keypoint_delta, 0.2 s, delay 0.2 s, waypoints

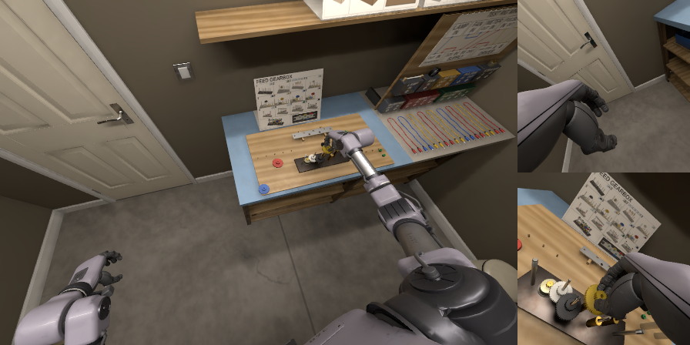R 365 737 543, -1 100 2, -25 -2 97, 12, tips 14 32 125, 22 59 125, 5 59 125, -12 43 56, -28 40 51. L -477 665 -10, 0 100 0, 49 0 -87, 44, tips 15 -18 124, 23 -76 126, 5 -76 125, -13 -76 122, -34 -77 109. Base. Head -29 62. Camera 871, 0 88 47, 100 0 0

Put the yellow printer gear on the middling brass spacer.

R500515500497500510503500490t502522492i499489496m500487493r500500500l500500500 L500500500502500496498500504t500501500i500500500m500500500r500500500l500499500 B500500500 E500499
